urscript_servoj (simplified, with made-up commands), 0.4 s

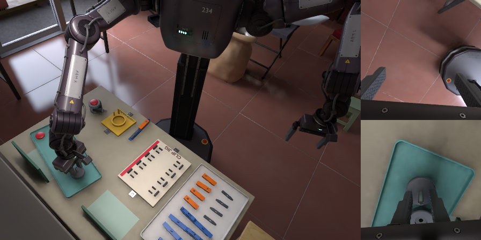R joints 86 22 -130 44 -55 25 -139, 618 -306 47, 0 0 -100, 99 -16 0, 26. L joints -5 123 -27 111 -49 20 112, 345 504 201, 0 0 -100, 0 -100 0, 110. Torso joints 796. Base. Camera 973 91 908, -64 -7 -77, -23 97 10
right: servoj([1.4977, 0.3914, -2.2751, 0.7709, -0.9640, 0.4412, -2.4299])
right: rq_move(194)
left: servoj([-0.0823, 2.1521, -0.4723, 1.9387, -0.8479, 0.3566, 1.9551])
left: rq_move(0)
set_torso([0.796])
set_base([0.000, 0.000, 0.0000])

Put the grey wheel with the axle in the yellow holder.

right: servoj([1.4953, 0.3854, -2.2783, 0.7604, -0.9652, 0.4475, -2.4324])
right: rq_move(248)
set_base([0.000, 0.000, 0.0004])
